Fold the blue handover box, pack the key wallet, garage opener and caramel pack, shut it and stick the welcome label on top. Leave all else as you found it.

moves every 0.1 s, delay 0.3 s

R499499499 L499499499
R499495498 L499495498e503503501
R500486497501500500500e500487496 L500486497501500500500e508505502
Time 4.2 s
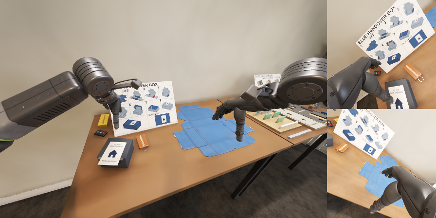C530 R559562328500600500474500596096t515488623i521606624m504606625r487607622l472604602e626525255 L455569345501600500526500403096t515512623i521394624m504394625r487393622l472396602e403550276 E484521

R500476497e500476494 L500476497e513502502
R500471497e498469494 L500470497e517497501
R499471498e497466496 L500470498e518494501
R499475499e497468497 L499476500e517494500
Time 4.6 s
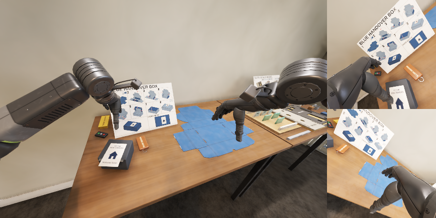C529 R559562330500600501474499596096t515488623i521606624m504606625r487607622l472604602e626524255 L454568347501600501526500403096t515512623i521394624m504394625r487393622l472396602e405555278 E485521

R499480501e498470498 L499482501e516496499
R499488501e499476500 L498490501e514501498
R499496501499500500500e500488501 L499498500e512507500
L499501500499500500500
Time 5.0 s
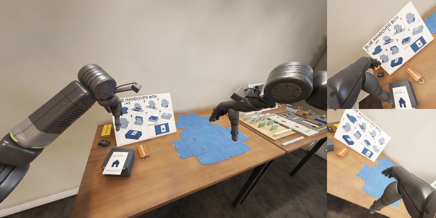C527 R557563337500600501473499596096t515488623i521606624m504606625r487607622l472604602e623522261 L452569354501600500526500404096t515512623i521394624m504394625r487393622l472396602e409564285 E484521

R499500499
L499497499
L499497498501500500500
hold
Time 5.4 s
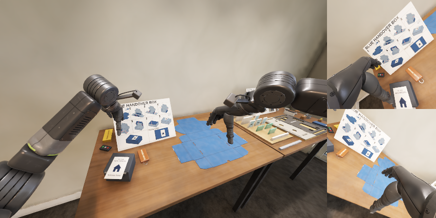C526 R556566339500600499473501596096t515488623i521606624m504606625r487607622l472604602e622523263 L451573356501600499526499404096t515512623i521394624m504394625r487393622l472396602e412569286 E484521

L499498498 B500497500
B499492500
L501499499 B498486500
B497480500
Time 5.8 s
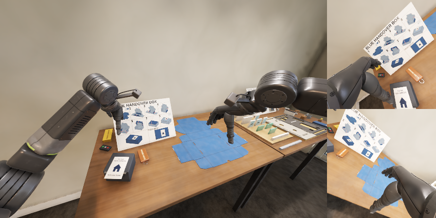C526 R557566339500600500473500596096t515488623i521606624m504606625r487607622l472604602e623523263 L452572356501600500526500403096t515512623i521394624m504394625r487393622l472396602e412569286 E484521

B497474500
B496469501
B495464501
B495459500
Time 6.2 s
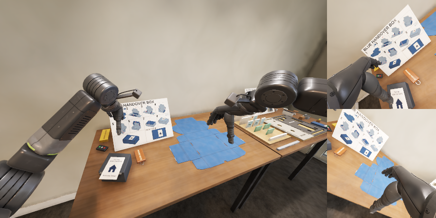C526 R557566339500600500473500596096t515488623i521606624m504606625r487607622l472604602e621523263 L452572356501600500526500403096t515512623i521394624m504394625r487393622l472396602e411569286 E485521

B495455500
B494450501
B493446501
B493444501
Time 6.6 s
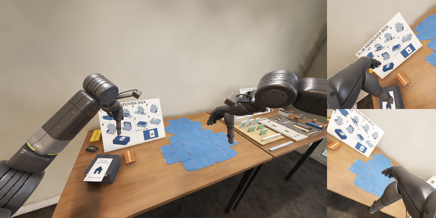C526 R557566339500600500473500596096t515488623i521606624m504606625r487607622l472604602e620523262 L452573356501600500526500403096t515512623i521394624m504394625r487393622l472396602e410569286 E485521

B493440501
B493440500
B492437500
B492436501
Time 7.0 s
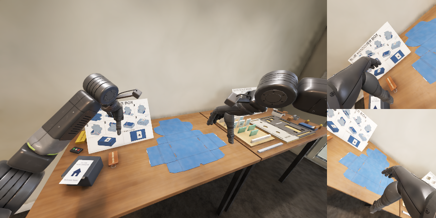C526 R557566339500600500473500596096t515488623i521606624m504606625r487607622l472604602e622523263 L452572356501600500526500404096t515512623i521394624m504394625r487393622l472396602e412569286 E484521

B492435501
B492437501
B492438501
B492438501
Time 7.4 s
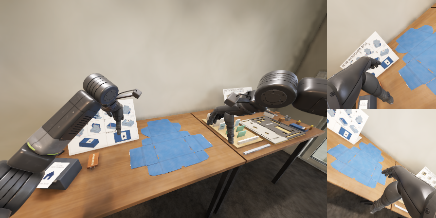C526 R556566339500600500473500596096t515488623i521606624m504606625r487607622l472604602e619523262 L452572356500600500526500404096t515512623i521394624m504394625r487393622l472396602e408569286 E484521

B493440501
B493443500
B493446500
B494449501
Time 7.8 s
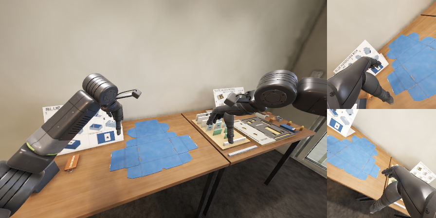C526 R556566339500600500473500596096t515488623i521606624m504606625r487607622l472604602e619523262 L451572356501600500526500404096t515512623i521394624m504394625r487393622l472396602e408569286 E484521

B495454501
B495459500
B495463500
B496468501
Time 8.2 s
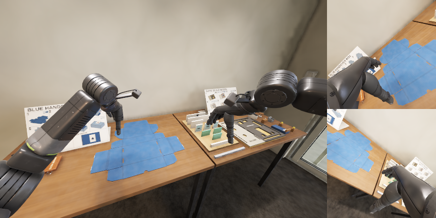C526 R556566339500600499473500596096t515488623i521606624m504606625r487607622l472604602e619522263 L451572356500600500526500404096t515512623i521394624m504394625r487393622l472396602e408569286 E484521

B497474501
B498480500
B498486500
B499492500
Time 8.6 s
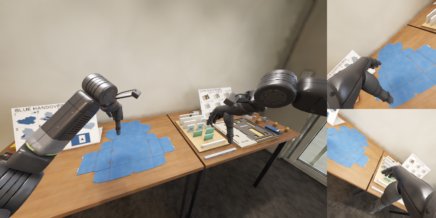C526 R556566339500600500473500596096t515488623i521606624m504606625r487607622l472604602e621522263 L451572356500600500526500404096t515512623i521394624m504394625r487393622l472396602e411569286 E484521

hold
hold
hold
hold
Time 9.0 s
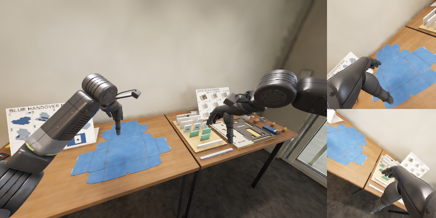C526 R556566339500600500473500596096t515488623i521606624m504606625r487607622l472604602e621522263 L451572356500600500526500404096t515512623i521394624m504394625r487393622l472396602e411569286 E484521

hold
E504504
E520523
E545551
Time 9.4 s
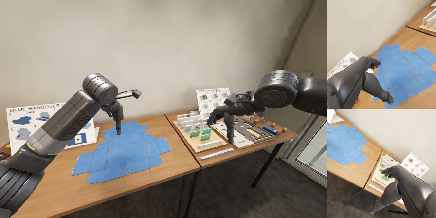C526 R557566339500600499473500596096t515488623i521606624m504606625r487607622l472604602e622523263 L452572356501600500526500403096t515512623i521394624m504394625r487393622l472396602e412569286 E484521

E565574
E570579
E553561
L499499499
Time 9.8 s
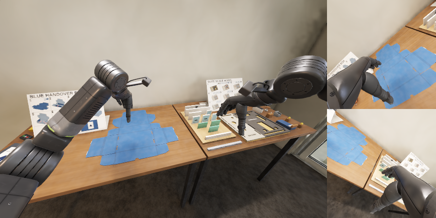C538 R576561327500600500492500600096t515488623i521606624m504606625r487607622l472604602e627518240 L477568364501600500508500400096t515512623i521394624m504394625r487393622l472396602e425565303 E495533

hold
hold
hold
hold
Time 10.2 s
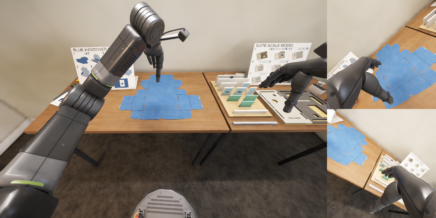C548 R589558317500600500506500600096t515488623i521606624m504606625r487607622l472604602e627515224 L495564367501600500494500400096t515512623i521394624m504394625r487393622l472396602e435561314 E503543

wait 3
R503498500
R509497501501501502500
R516496502502503504500
R522496502502504505500e508518493
R528498503502504506500e509521493
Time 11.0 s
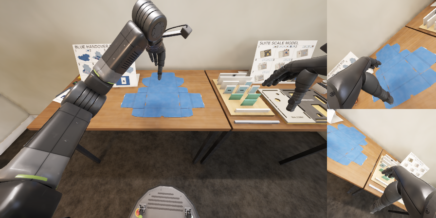C548 R591558317500600500506500600096t515488623i521606624m504606625r487607622l472604602e628516224 L496564367501600500493500400096t515512623i521394624m504394625r487393622l472396602e436561314 E504543

R534500504503504507500e511528492
R538504505503504508500
R540509506503504509500
R539515509502504510500
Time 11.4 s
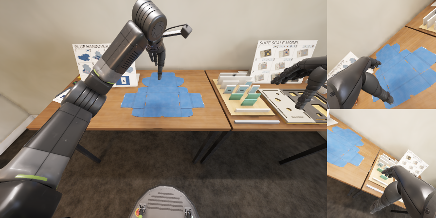C548 R602557319490599504512498599096t515488623i521606624m504606625r487607622l472604602e631525221 L496564367501600500493500400096t515512623i521394624m504394625r487393622l472396602e436561315 E504543

R537522512502504511500
R534528517501504512500e506547515
R527534522501504512500e504550521
R520540528500504512500e500549529
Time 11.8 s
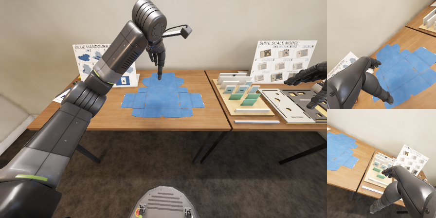C548 R617563323476597508518497598096t515488623i521606624m504606625r487607622l472604602e636542222 L496564368501600500493500400096t515512623i521394624m504394625r487393622l472396602e436561315 E504543

R509541535499503511500e495548537
R498544542498503510500e491543545
R486543547496502508500e485538550
R475541551496500506500e481531555
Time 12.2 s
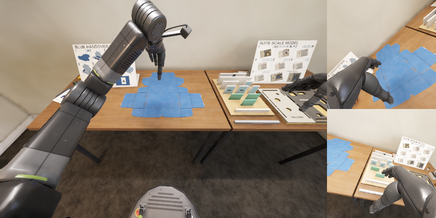C548 R625576332462592509523499597096t515488623i521606624m504606625r487607622l472604602e636562233 L496564367501600500493500400096t515512623i521394624m504394625r487393622l472396602e435561315 E504543

R464535554495498503500e475524559
R455529554495497501500e471516560
R446521554495496498500e466508562
R442513550495494495500e463499558
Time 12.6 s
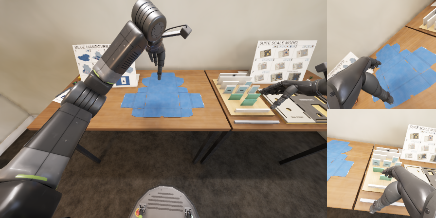C548 R617595354452587503522509597096t515488623i521606624m504606625r487607622l472604602e629575254 L496565367500600500493500400096t515512623i521394624m504394625r487393622l472396602e435561314 E504543

R438505546496493492500e460493556
R439499541497493490500e458487551
R439494537498493488500e457483546
R441489531499492487500e457480541
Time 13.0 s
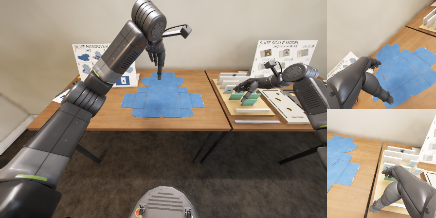C548 R595602374456589492515516598096t515488623i521606624m504606625r487607622l472604602e614576277 L496564367500600500493500400096t515512623i521394624m504394625r487393622l472396602e436561314 E504543

R445487526501492486500e458480534
R448484521502492486500e460479528
R453484517502492486500
R458485512502493487500
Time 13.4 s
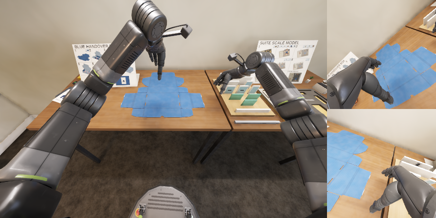C548 R573599387473595486506516598096t515488623i521606624m504606625r487607622l472604602e598568294 L496564367500600500493500400096t515512623i521394624m504394625r487393622l472396602e436561314 E504543

R464486510503494489500
R471488507503495491500
R477490504502496493500
R484492502502497495500
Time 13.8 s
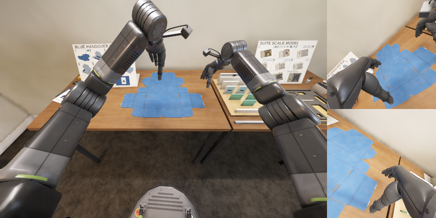C548 R558595393490599487500513599096t515488623i521606624m504606625r487607622l472604602e584561302 L496565367501600500493500400096t515512623i521394624m504394625r487393622l472396602e436561314 E504543

R490494501501498496500
hold
hold
hold
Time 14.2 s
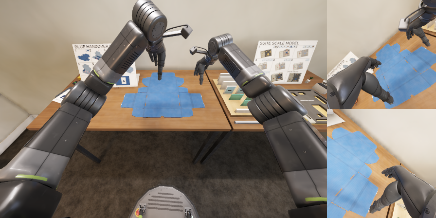C548 R550591395500599489496511599096t515488623i521606624m504606625r487607622l472604602e578559304 L496564367501600500493500400096t515512623i521394624m504394625r487393622l472396602e436561314 E504543

hold
hold
R499498497
hold
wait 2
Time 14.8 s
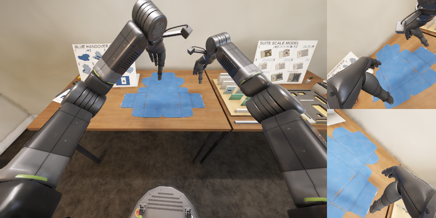C548 R550591395501599489495511599096t515488623i521606624m504606625r487607622l472604602e578558304 L496564367501600500493500400096t515512623i521394624m504394625r487393622l472396602e436561314 E504543

R500525499 L482516508499500500500
R500551499e504526496 L465534518498500500500
R500570499500500500500e503534495 L454546524497500500500
R498564500501500501500 L454544524498500500500
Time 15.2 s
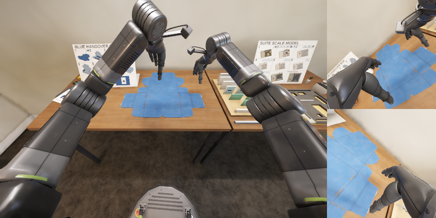C548 R550591395501599489495511599096t515488623i521606624m504606625r487607622l472604602e578560304 L496565367501600500493500400096t515512623i521394624m504394625r487393622l472396602e435562314 E504543

R499541499 L455543523498500500500
R499516498 L456543522498500500500
L456543522498500500500
L456543522498499501500
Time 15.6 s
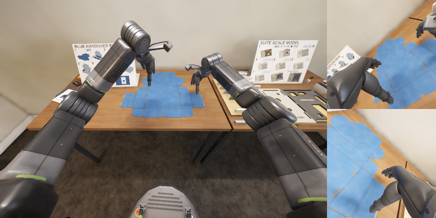C548 R550616395500599489495511599096t515488623i521606624m504606625r487607622l472604602e579571301 L479582376500600496493496400096t515512623i521394624m504394625r487393622l472396602e422572309 E504543

L456544523498499501500
L457544523498500500500
L456543523498500500500
L459540521
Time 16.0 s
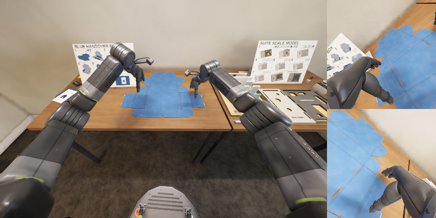C548 R550618395500599490496510599096t515488623i521606624m504606625r487607622l472604602e579572302 L459602387500600492494492400096t515512623i521394624m504394625r487393622l472396602e416579305 E504543

L473525514
L490510505500500500500
hold
hold
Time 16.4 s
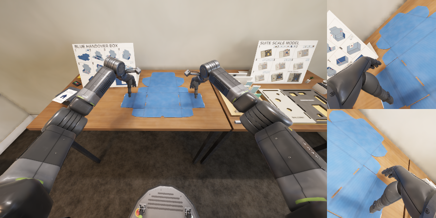C548 R550618395500599490495510599096t515488623i521606624m504606625r487607622l472604602e579572302 L444617395500599489494489401096t515512623i521394624m504394625r487393622l472396602e414581303 E504543

hold
hold
hold
L501497498
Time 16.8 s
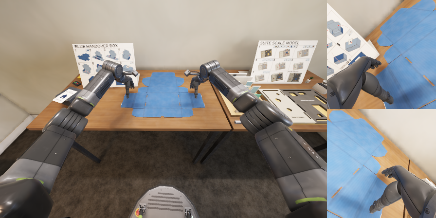C548 R550618395500599490496510599096t515488623i521606624m504606625r487607622l472604602e579572302 L443618395500599490494490401096t515512623i521394624m504394625r487393622l472396602e414581304 E504543

hold
hold
hold
R502511502 L502511502
R503523505 L503523506
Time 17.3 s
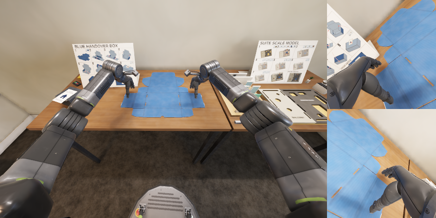C548 R550618395500599490495510599096t515488623i521606624m504606625r487607622l472604602e579572302 L443618395500599490494490401096t515512623i521394624m504394625r487393622l472396602e414581304 E504543

R502525505 L503525505
R501517502 L501517502
R500512499 L501512499
R501510498 L500510498e501501500
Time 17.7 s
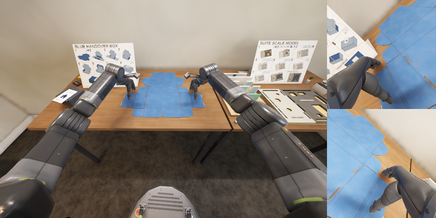C548 R550626397500599489495511599096t515488623i521606624m504606625r487607622l472604602e576574302 L444626397500599489494489401096t515512623i521394624m504394625r487393622l472396602e417583304 E504543

R501509497 L500507498
hold
hold
hold
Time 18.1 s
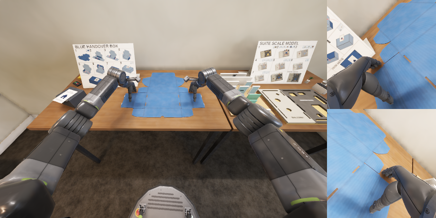C548 R550628398500600492495508600096t515488623i521606624m504607624r487607622l472604602e575576303 L444628398500600491494491401096t515512623i521394624m504393625r487393622l472396602e417584305 E504543

hold
R501504491 L500502491
R502501483m501501502 L500499483
R506500473 L504498472m501502502
R509500467497499500500 L508498464498499500500m501505502
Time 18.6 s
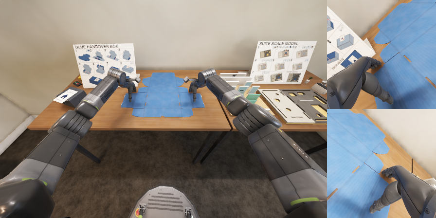C548 R550628398500600493495507600096t515488623i521606624m504606624r487607622l472604602e576576303 L444628398500600492494492401096t515512623i521394624m504394625r487393622l472396602e416585304 E504543

R509501465m500493502e533507483 L507499461498498500500
R505501467498498500500m499493501 L504500463498498500500m500504501
R502501468m499493501 L501500464m500504501
R501502470498498500500m499493501 L501500465499499500500
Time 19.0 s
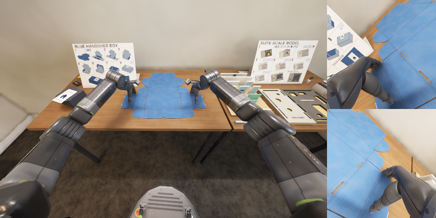C548 R552627388500600492495508600096t515488623i521606624m505611625r487607622l472604602e589580295 L446627387500600491495491401096t515512623i521394624m504392626r487393622l472396602e408589297 E504543

R502502470 L501500465499498500500
R502502470498499500500 L501500465m500504500
R502502469498499500500 L501500465498498500500
R501502469498498500500 L500500465e484501484
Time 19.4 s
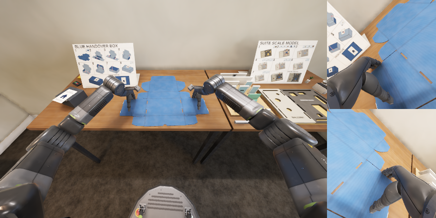C548 R553627375501600492492508599096t515488623i521606624m504607626r487607622l472604602e599582289 L447627372500600491497491400096t515512623i521394624m504393626r487393622l472396602e400593289 E504543

R501502469m501495500 L501500465499499500500m499502500e484500484
R501502469498499500500 L501500465499499500500m499501500e485500484
R501502470498499500500 L501500466499498500500
R502501470498498500500m500497501 L501500466m500501500
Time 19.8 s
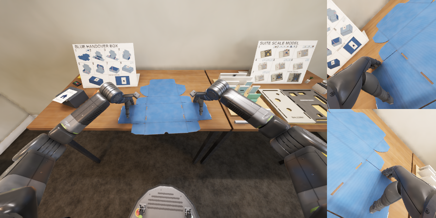C548 R553628366501600492490508599096t515488623i521606624m504606626r487607622l472604602e606584283 L447628360500600490499490400096t515512623i521394624m504395626r487393622l472396602e393594283 E504543

R502501470m500498501 L501500466499499500500m500501500
R501502471498499500500 L501500467499499500500
R501502480498499500500m500498501 L501500478m500501501
hold
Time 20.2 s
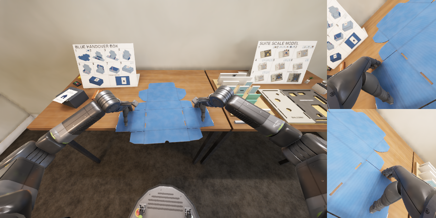C548 R554628355501600492488508599096t515488623i521606624m504605625r487607622l472604602e612584277 L447628347500600491501491400096t515512623i521394624m504394625r487393622l472396602e388595276 E504543

hold
R500502498 Lm500501500
hold
R494496495e500496504 L499491500m501500500
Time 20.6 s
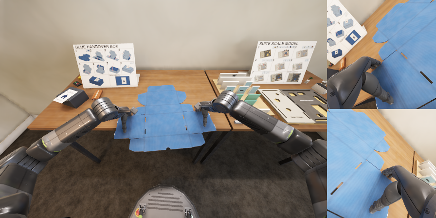C548 R554628349501600491487509599096t515488623i521606624m504606625r487607622l472604602e614585275 L448628340500600490502490400096t515512623i521394624m504394625r487393622l472396602e386595274 E504543

R483484490499500500500 L498475502501502499500
R468480483m500498500 L494468508505508497500
R453486477501500500500m500501499 L488477516510517495500
R443496472501499500500m500503499 L482490522514523493500m499500500
